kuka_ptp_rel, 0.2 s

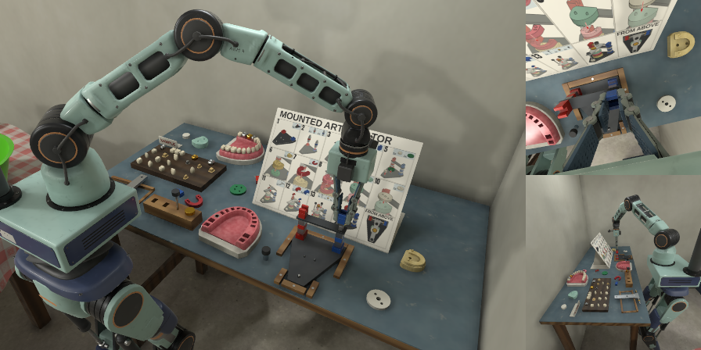R joints 51 51 -15 69 13 61 -68, 341 -539 970, 0 -1 -100, 0 -100 1, 17. Torso joints 416. Base. Camera -412 -714 1586, 73 39 -56, 48 -88 1

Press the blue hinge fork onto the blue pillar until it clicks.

PTP_REL {A1 0.19, A2 0.01, A3 0.18, A4 0.73, A5 -0.07, A6 -0.80, A7 -0.71}
GRIP(9.4)
